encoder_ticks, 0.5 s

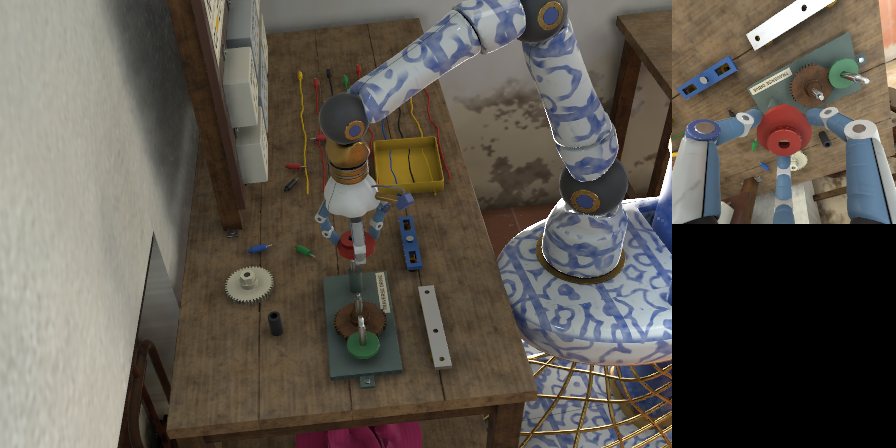R joints 38 17 49 100 -14 69 -12, 479 15 157, -1 0 -100, 89 45 -1, 56, tips 0 -36 146, 31 18 146, -31 18 146. Torso joints 399. Base. Camera 605 931 1037, -8 -74 -67, -98 18 -8
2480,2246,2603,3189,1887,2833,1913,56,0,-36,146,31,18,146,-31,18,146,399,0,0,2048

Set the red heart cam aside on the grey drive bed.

2561,2276,2648,3246,1845,2772,1603,41,0,-27,143,18,11,142,-17,11,142,399,0,0,2048
